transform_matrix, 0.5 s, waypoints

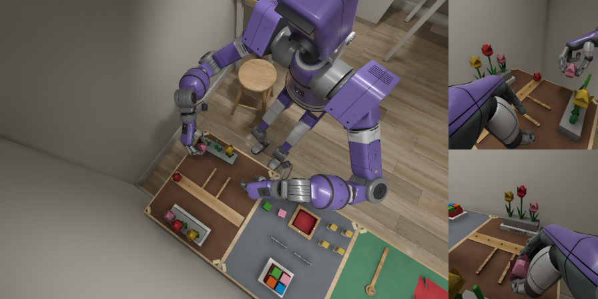R 498 -112 151, -16 48 -86, 95 30 0, 26, tips 15 24 124, 23 65 125, 6 66 126, -10 42 57. L 446 124 167, -18 -47 -87, -93 36 0, 18, tips 15 -24 125, 15 -70 126, 7 -44 75, -10 -41 66. Base. Camera 601 190 998, -19 -26 -95, -74 67 -4
right matrix: -0.258 0.953 -0.157 0.498 0.823 0.301 0.482 -0.112 0.507 -0.005 -0.862 0.151; gripper: 0.026; thumb: 0.015 0.024 0.124; index: 0.023 0.065 0.125; middle: 0.006 0.066 0.126; ring: -0.010 0.042 0.057
left matrix: -0.312 -0.933 -0.178 0.446 -0.807 0.359 -0.469 0.124 0.502 -0.003 -0.865 0.167; gripper: 0.018; thumb: 0.015 -0.024 0.125; index: 0.015 -0.070 0.126; middle: 0.007 -0.044 0.075; ring: -0.010 -0.041 0.066
base: 0.000 0.000 0.000

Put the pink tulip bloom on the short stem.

right matrix: -0.257 0.955 -0.145 0.455 0.820 0.295 0.490 -0.145 0.511 0.007 -0.859 0.152; gripper: 0.011; thumb: 0.015 0.033 0.123; index: 0.023 0.063 0.125; middle: 0.006 0.061 0.124; ring: -0.010 0.043 0.057
left matrix: -0.312 -0.933 -0.178 0.446 -0.808 0.359 -0.468 0.124 0.500 -0.002 -0.866 0.167; thumb: 0.015 -0.023 0.125; index: 0.015 -0.070 0.125; middle: 0.007 -0.043 0.075
